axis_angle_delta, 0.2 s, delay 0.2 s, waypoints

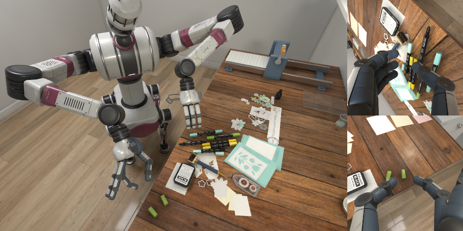R 850 -88 131, 73 13 -67, 32 -93 17, 28, tips 0 -24 145, 23 101 131, 0 22 146, -23 101 131. L 673 174 117, 63 -8 -77, -75 19 -63, 25, tips 0 22 145, 23 -21 146, 0 -20 146, -23 -21 146. Camera 1162 -71 714, -67 22 -71, 34 94 -3

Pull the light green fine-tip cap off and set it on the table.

right rotation: -0.16 0.98 0.15 0.3; gripper: 2.9; thumb: 0.0 0.0 0.0; index: 0.0 0.1 -0.1; middle: 0.0 0.0 0.0; ring: 0.0 0.2 -0.2
left position: -0.3 0.1 1.3; rotation: -0.12 -0.99 -0.01 8.5; gripper: 2.5; thumb: 0.0 0.1 0.0; index: 0.0 0.0 0.0; middle: 0.0 -0.1 0.0; ring: 0.0 0.0 0.0
